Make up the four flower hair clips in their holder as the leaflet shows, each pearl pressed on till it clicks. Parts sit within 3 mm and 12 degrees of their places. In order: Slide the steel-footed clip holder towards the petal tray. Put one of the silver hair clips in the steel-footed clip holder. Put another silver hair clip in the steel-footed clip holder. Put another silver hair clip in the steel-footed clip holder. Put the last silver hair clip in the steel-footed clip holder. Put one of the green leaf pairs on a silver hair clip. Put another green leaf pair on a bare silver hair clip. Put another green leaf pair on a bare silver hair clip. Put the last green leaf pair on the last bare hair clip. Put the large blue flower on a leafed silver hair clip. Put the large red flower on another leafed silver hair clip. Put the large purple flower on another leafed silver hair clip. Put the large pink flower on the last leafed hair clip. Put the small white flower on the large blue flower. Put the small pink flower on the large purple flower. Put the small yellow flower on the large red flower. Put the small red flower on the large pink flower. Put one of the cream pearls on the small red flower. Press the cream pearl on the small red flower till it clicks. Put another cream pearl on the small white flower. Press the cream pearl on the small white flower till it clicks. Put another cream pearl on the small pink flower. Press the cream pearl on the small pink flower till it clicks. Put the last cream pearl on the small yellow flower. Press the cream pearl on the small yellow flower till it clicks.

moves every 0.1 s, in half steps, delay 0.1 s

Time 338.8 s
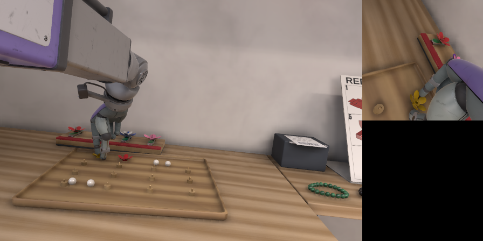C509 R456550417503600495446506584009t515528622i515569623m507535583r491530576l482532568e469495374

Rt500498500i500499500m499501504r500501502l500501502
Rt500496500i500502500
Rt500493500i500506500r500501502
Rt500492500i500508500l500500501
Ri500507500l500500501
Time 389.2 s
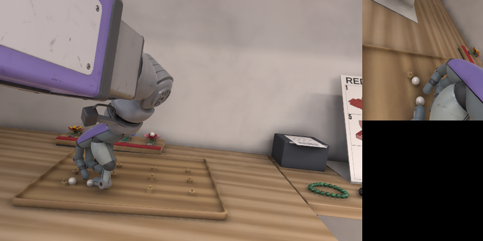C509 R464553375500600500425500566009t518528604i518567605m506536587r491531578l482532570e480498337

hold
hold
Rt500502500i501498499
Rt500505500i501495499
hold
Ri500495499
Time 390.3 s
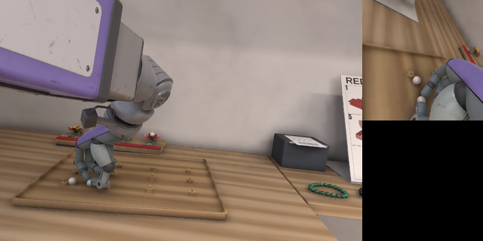C509 R464554375500600500425500566000t517535604i519558604m506536587r491531578l482532570e480499336

Rt500501499i500498499m500499498r500499497l501500498
Rm500498496r500499496l501499496
Rt501502499i501496498m500498496r500499496
Rm500499496r500499496l501499497
Rt500502499m500499497r500499496l501500498
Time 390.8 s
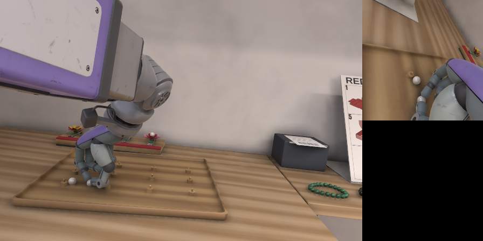C509 R464554375500600500425500566000t518535604i519557604m506534583r491530575l482531567e480499336

Rm500500497r500499496l501500498
hold
R502498500
R502494500
R500488498
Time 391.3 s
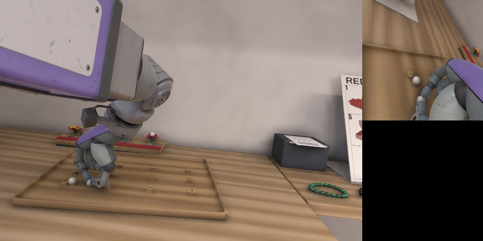C509 R464554376500600500425500566000t518536605i519557604m506534579r491529572l482531564e480499337

R500486498
R500478498
R502468500500502500500
R499456510500504500500
R495446528500510500500
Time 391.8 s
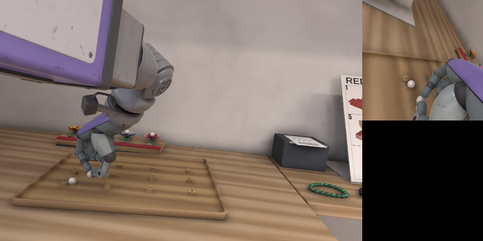C509 R464548376500600500425500566000t518536605i519557604m506534579r491529572l482531564e480495336

R489446553500518500500
R483460579500526500500
R479478598500534502500
R478490610502538500500
R477496612502538500500
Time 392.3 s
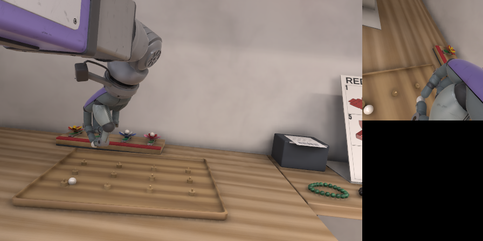C509 R460539393500600499440501580000t518536605i519557604m506534579r491529572l482531564e475487347

R475498612502538500500
R475500612502540500500t500502497i500498499m500500499r500500498
R477500614502540498500
R477498614502540498500
R475498612504540498500
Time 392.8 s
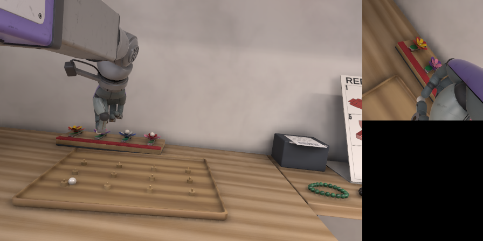C509 R454539421500600498469502595000t518536604i519557604m506534579r492529571l482531563e465487370

R476500608504538500500
R478500602502534500500
R482502589502530498500
R487506571502526498500
R489510549502518498500
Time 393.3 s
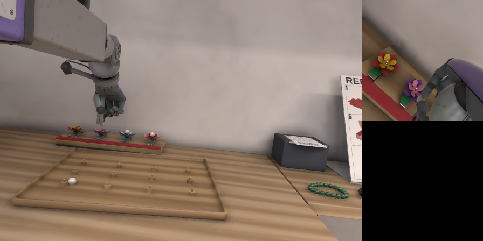C509 R448540447500600499498501600000t518536604i519557604m506534579r492529571l482531563e453487393

R495512530502512500500
R499510514
hold
R500500498
hold
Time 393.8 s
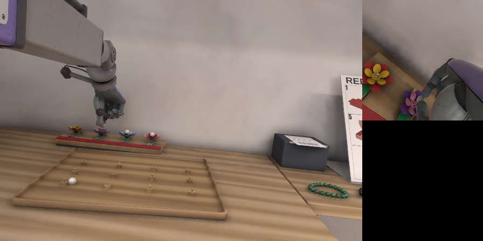C509 R447542453500600499506501600000t518536604i519557604m506534579r492529571l482531563e450490400

hold
R500500498
R500502496
R500506496
R500508498
R502506498
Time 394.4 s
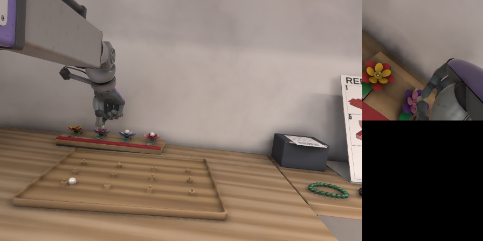C509 R447543452500600500506500600000t518536604i519557604m506534579r492529571l482531563e449491399

R502502498
R502500498
R500500498t500501499r500500499
Ri500499500
Rt500499500i500501500r499500500
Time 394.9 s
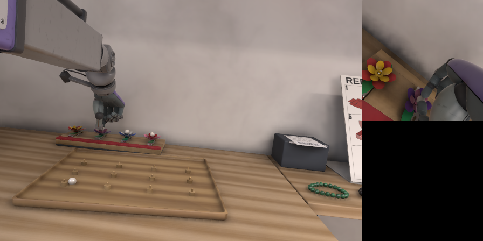C509 R447545453500600500506500600000t518536604i519557604m506534579r492529571l482531563e449492400

Rr499500500
Rt500499500i500501500r500500499
Rt500498500i500502500r500500499
Rt500496501i499505501m500501503r500501502l500500502
Rt500493501i499508501m500501505r500501503l500500504
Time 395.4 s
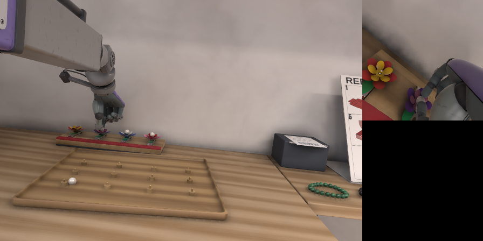C509 R447545452500600500506500600000t518534604i519559604m506534579r492529572l482531564e449492399

Rt500493501i499508501m500501505r500501503l500501505
Rt500496500m500501505r500501503
Rt500499499m500501503r500501503
Rm500501502l500501502
Rl500501502
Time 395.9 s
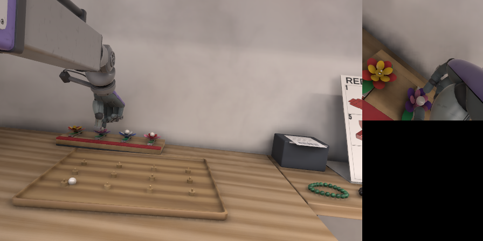C509 R447545452500600500506500600010t518527604i518568605m506536586r492531577l482532569e449492399

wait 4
R502496498
hold
hold
hold
R502488496
R502482496t500502500i500498500
R502482498t499505500i500495500
R502488502
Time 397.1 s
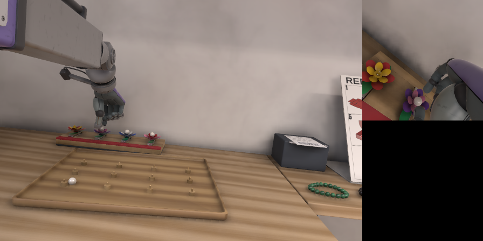C509 R447542452500600500506500600009t518528604i518567605m507536586r492532578l482533570e450490399

Rt500503500i501495499
Ri501496499
Rt501502500i501496499
Rt500502500i500495499
Rt500503500i500495499
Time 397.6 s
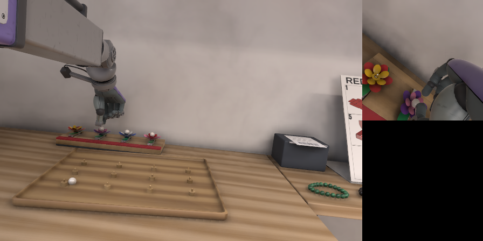C509 R447542453500600500506500600001t518533604i519561604m507536586r492532578l482533570e450489400

Rt500504500i501495499
Rt500504500i501495499
Rt500504500
Rt500503499
R502504498t500503500
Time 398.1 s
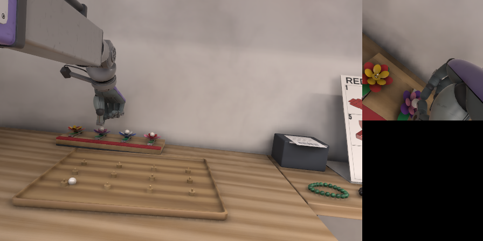C509 R447542453500600500506500600000t517539604i520553603m507536586r492532578l482533570e450489400

R502510498t500503500
R502514498t500503500
R500512498t500503499
R500514498
R502516498t500502501
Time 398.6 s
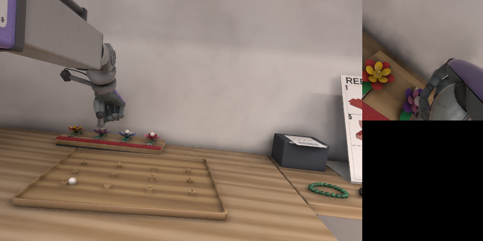C509 R447544453500600500506500600000t517542603i520553603m507536586r492532578l482533570e450491400

R502518498
R502520498
hold
Rt501497501i500499500
Rt501503499i501495497m500499498r500499498l501499499
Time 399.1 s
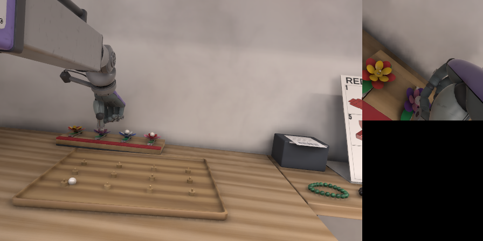C509 R447544453499600501506500600000t517543602i520554602m507536586r492532578l482533570e450492400

Rt502509496i502490494m500498496r500499496l501499497
Rt502513493i502487492m500498496l502499496
R500514498t503514493i503487491m500498496r500499496l502499496
R500506498t503516491i503485489m500498496r500499496l501499496
R500496496500500498500m500499497
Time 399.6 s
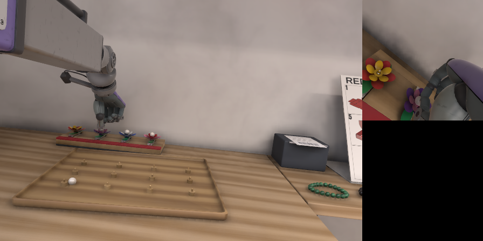C509 R447545453499600500506500600000t517543600i520552600m507534581r492530574l483531565e450493400

R503482488500498498500t502510495i502490493m500500499r500500499l501500500
R504468476500494500500t501498500i500503500m500501503r500501503l500501504
R507468446500482500500t500490501i498514504m500501505r500501504l499501505
R510482415500472500500t500486503i497515505m500503507
R512494391500464500500t500489504r499501503
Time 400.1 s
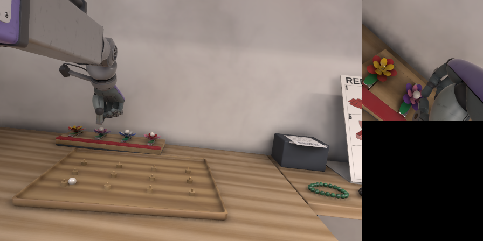C509 R448540446500600500498500600000t517537602i519560603m507534583r492531576l483531567e451488395

R513498381500460500500t500494502i499504501m500501502l500501502
R513498379500460500500m500501501r500500501l500501502
R514498375498458502500t500499499l500501502
R514498377498458502500
R514500377498458502500
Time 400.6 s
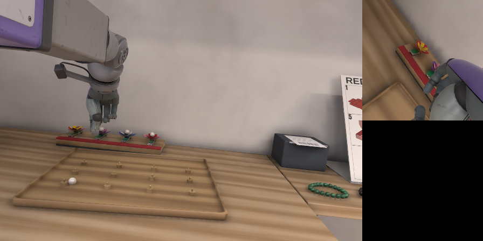C509 R451540420501600501468499595008t517529604i518567605m507537587r491531578l482532569e460488369

R514500377498460500500l500500501
R513500379498460500500
R513502385498460500500
R512506393498462502500
R510514411498470502500
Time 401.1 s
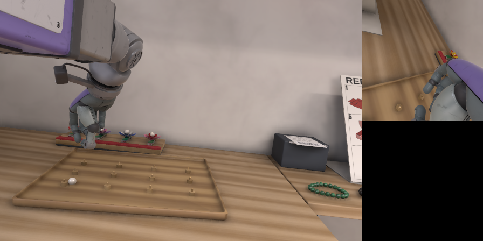C509 R453540391501600501438500579008t517528604i518567605m507537587r492531578l482532570e469488346

R509524430498476502500
R506528456498486500500
R504524478498492500500
R503514492
hold
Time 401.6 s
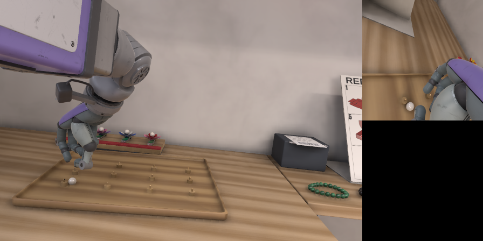C509 R455546376500600501425499566008t517528604i518567605m507537587r492531578l482532570e472492335

R500500498
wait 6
R502512500
R502524500
R502530500
R500526500
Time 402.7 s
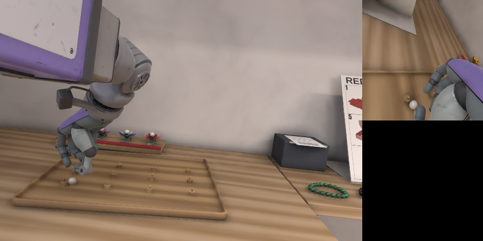C509 R455548376500600500425500566008t517528604i518567605m507537587r492531578l482532570e473495336

R500520500
R500512500
R500508498
hold
R502502498
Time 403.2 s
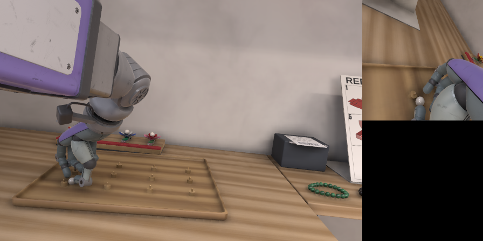C509 R455554376500600500425500566008t517528604i518567605m507537587r492531578l482532570e472499336

hold
Rt500503500i500497499
Rt500505500i501495499
hold
Ri501496499
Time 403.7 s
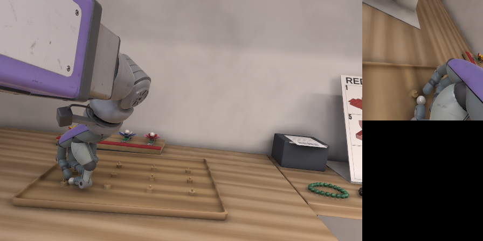C509 R455554376500600500425500566006t517530604i518566605m507537587r492531578l482532570e473499336

Ri500496499
Rt500501500i500496499
Rt500503500i500497500
Rt500504500i500498500
Rt500502500i500500501
